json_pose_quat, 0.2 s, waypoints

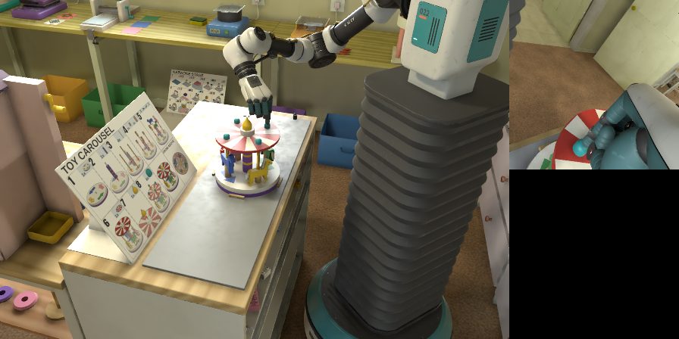R 373 -256 997, -7 21 -98, 12 97 20, 0, tips 21 44 80, 17 47 124, 6 43 74, -10 40 67, -22 38 60. Base. Camera 986 741 1652, -41 -71 -58, -87 50 0
{"arm": {"position": [0.373, -0.256, 0.997], "rotation": [0.039, -0.055, -0.992, -0.102], "gripper": 0.000, "thumb": [0.021, 0.044, 0.080], "index": [0.017, 0.047, 0.124], "middle": [0.006, 0.043, 0.074], "ring": [-0.010, 0.040, 0.067], "little": [-0.022, 0.038, 0.060]}, "base": [0.000, 0.000, 0.000]}

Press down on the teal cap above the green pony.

{"arm": {"position": [0.371, -0.259, 0.980], "rotation": [0.043, -0.057, -0.993, -0.098], "index": [0.017, 0.048, 0.125]}}
